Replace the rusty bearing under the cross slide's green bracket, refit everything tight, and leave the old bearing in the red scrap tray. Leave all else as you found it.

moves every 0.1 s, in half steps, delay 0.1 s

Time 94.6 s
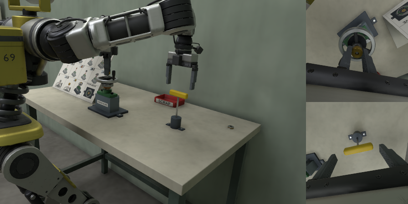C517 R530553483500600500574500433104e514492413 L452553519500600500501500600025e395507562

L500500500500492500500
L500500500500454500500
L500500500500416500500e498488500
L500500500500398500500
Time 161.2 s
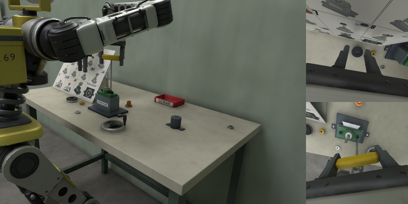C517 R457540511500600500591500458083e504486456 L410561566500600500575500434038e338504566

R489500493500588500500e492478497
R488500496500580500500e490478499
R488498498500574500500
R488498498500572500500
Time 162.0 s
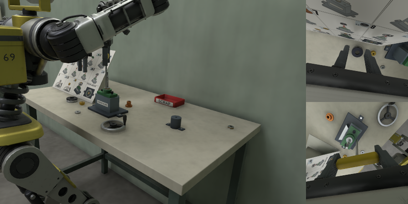C517 R452540511500600500492500400083e498476457 L410561566500600500575500434038e338504566

R486498512500602500500
R488498515502606500500
R490498515502608500500
R490498515500610500500e465466506
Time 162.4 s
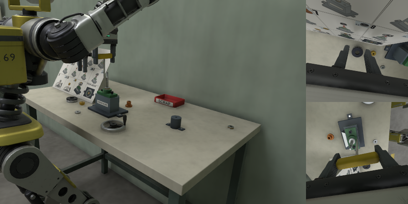C517 R449540514500600500423500436083e492470458 L410561566500600500575500434038e338504566

R492498517500610500500e463466505
R494500517500608500500e463468505
R494500515500608500500
R494500515500610500500
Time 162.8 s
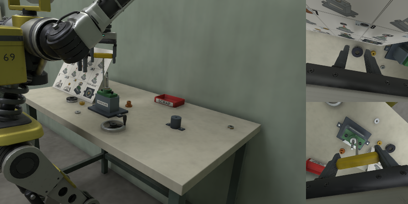C517 R447540517500600500401500514083e484463459 L410561566500600500575500434038e338504566

R494500517500610500500
R494500517500610500500
R494500517500608500500e449474506
R494502515500600500500
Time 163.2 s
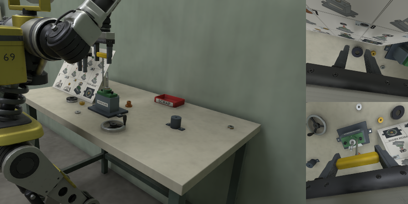C517 R446540521500600500443500582083e474457461 L410561566500600500575500434038e338504566

R496504514500590498500
R499504510500572500500
R499504508500556500500
R499504506500542500500
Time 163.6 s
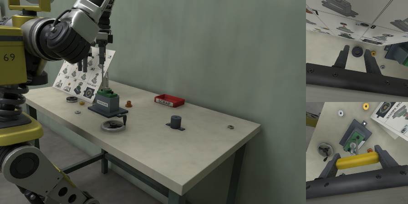C517 R445541524500600500497500600083e467455462 L410561566500600500575500434038e338504566

R498504504500534500500
R500502502500528500500
R500504500500520500500e498500502
R500506500500510500500e510506503
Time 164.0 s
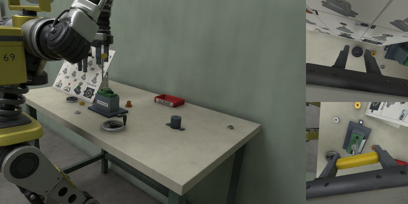C517 R445542524500600500519500598083e464454463 L410561566500600500575500434038e338504566

R500508500e514508504
R500506500e508506503
Re504502502
hold
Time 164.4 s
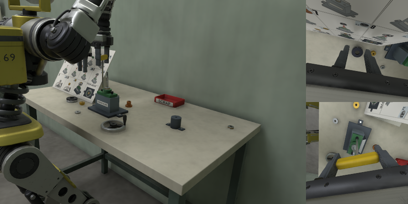C517 R445543524500600500520500598083e466455463 L410561566500600500575500434038e338504566

hold
R500506500
R500512502
R500518502
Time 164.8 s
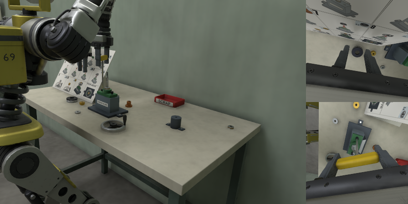C517 R445544524500600500520500598083e466456464 L410561566500600500575500434038e338504566

R500518500
R500512500
hold
R500506500
hold
R500506500500494500500
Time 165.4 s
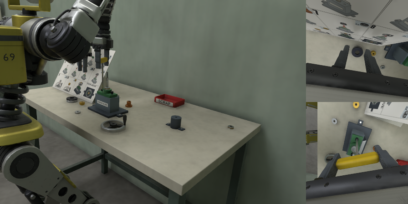C517 R445546525500600500520500598083e466456465 L410561566500600500575500434038e338504566

R500506500500458500500
R500506500500418500500
R500506500500398500500
R500506500500394500500
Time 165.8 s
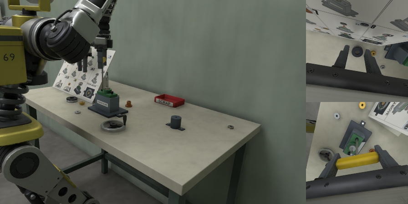C517 R445546524500600500480501598083e472460466 L410561566500600500575500434038e338504566

R502506500500396502500
R502506500500396502500
R502506500502394500500
R502506500502394500500e530528504
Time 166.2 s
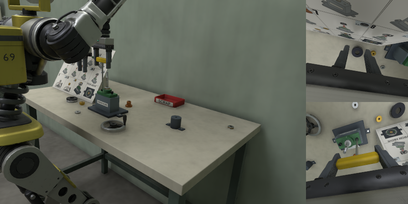C517 R445546524500600499416501555083e480466467 L410561566500600500575500434038e338504566

R502506500500396500500
R502506500500396500500
R502506500500396500500
R502506500500396502500
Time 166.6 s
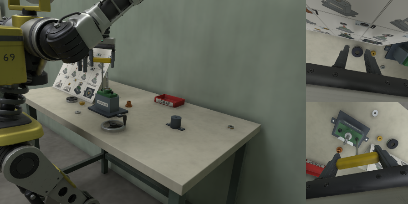C517 R445546524500600500402500480083e486472468 L410561566500600500575500434038e338504566

R502506502500396502500e520528505
R502506502500396500500
R502506500502394500500
R502506500502394500500
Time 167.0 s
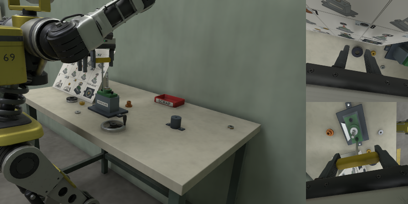C517 R445546524501600500445500417083e490478469 L410561566500600500575500434038e338504566

R502506502500396502500
R502506502500396500500e509524507
R500506502500396500500
R500506502500396500500
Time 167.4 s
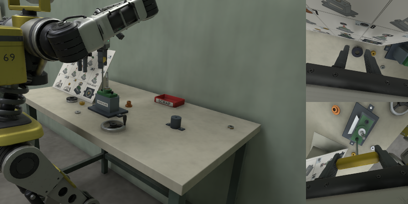C517 R445546524500600500520500402083e492483470 L410561566500600500575500434038e338504566

R500506502500394502500
R502506502500394502500e510522503
R500506500500396502500
R500506500500396500500
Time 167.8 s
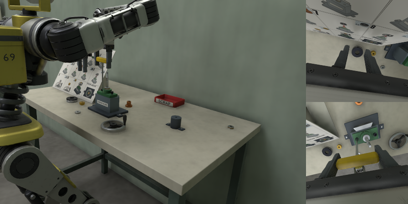C517 R445546524500600500583500445083e494488471 L410561566500600500575500434038e338504566

R500506500500396500500
R500506502500404502500
R500504500500450502500
R500500500500498500500
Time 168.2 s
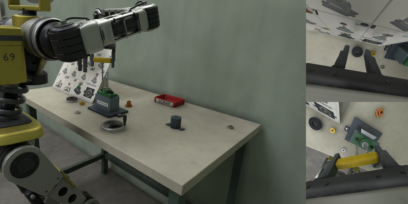C517 R445546525500600500599500512083e494492472 L410561566500600500575500434038e338504566

R500488500500514500500
R500476500500516500500
R500480500500548500500e495476493
R500492500500584500500e493474493
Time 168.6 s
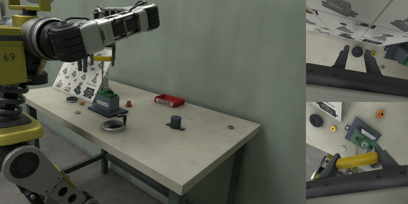C517 R445543524500600500600500499083e494489471 L410561566500600500575500434038e338504566

R500500500500602500500e495478493
R500500500500606500500
R500500500500606500500
R500500500500606500500
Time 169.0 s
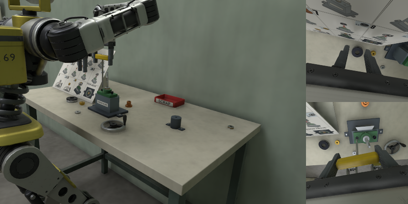C517 R445542524500600500571500430083e492484470 L410561566500600500575500434038e338504566

R500498500502606500500e491472491
R500500498500606500500
R500500498500606500500
R500500500500606500500e487472492
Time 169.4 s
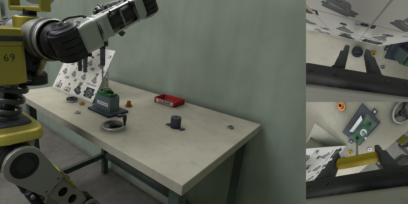C517 R445542524500600500499500400083e490479469 L410561566500600500575500434038e338504566

R500500500500606500500
R500498500500606500500
R500498500500606500500
R500500500500606500500e479468493
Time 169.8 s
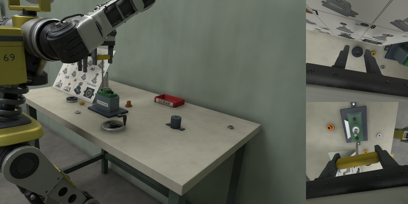C517 R445542524500600500427500432083e487473467 L410561566500600500575500434038e338504566

R498500500500606500500
R498500500500606500500
R500500500500606500500
R500498500500606500500e469468492
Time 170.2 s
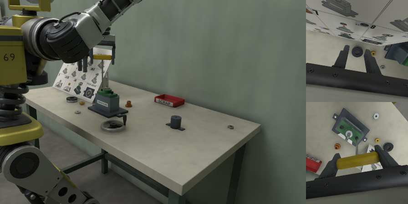C517 R445542524500600500400500505083e482467466 L410561566500600500575500434038e338504566

R500498500500606498500
R500498500500606498500
R500500500500604500500
R500500500500604500500
